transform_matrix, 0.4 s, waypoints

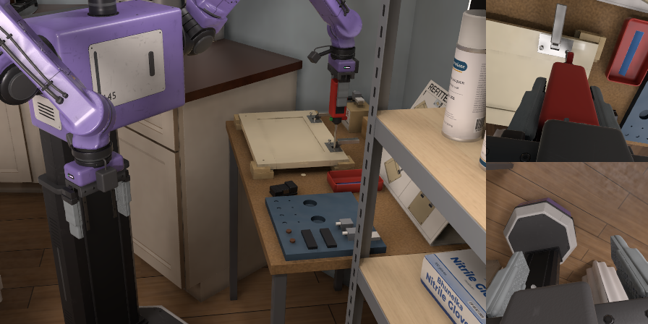R 339 -252 980, 0 0 -100, -1 -100 0, 94. L 307 587 987, 0 1 -100, 78 -62 -1, 46. Base. Camera 1145 -757 1548, -60 67 -44, 74 67 1
right matrix: 1.000 -0.007 -0.001 0.339 -0.007 -1.000 0.003 -0.252 -0.001 -0.003 -1.000 0.980; gripper: 0.094
left matrix: 0.621 0.784 0.000 0.307 0.784 -0.621 0.011 0.587 0.008 -0.007 -1.000 0.987; gripper: 0.046
base: 0.000 0.000 0.000

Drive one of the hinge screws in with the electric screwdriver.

right matrix: 1.000 -0.007 -0.003 0.341 -0.007 -1.000 0.001 -0.250 -0.003 -0.001 -1.000 0.981
left matrix: 0.613 0.790 -0.002 0.303 0.790 -0.613 -0.006 0.591 -0.006 0.002 -1.000 0.999; gripper: 0.036
base: 0.000 0.000 -0.001
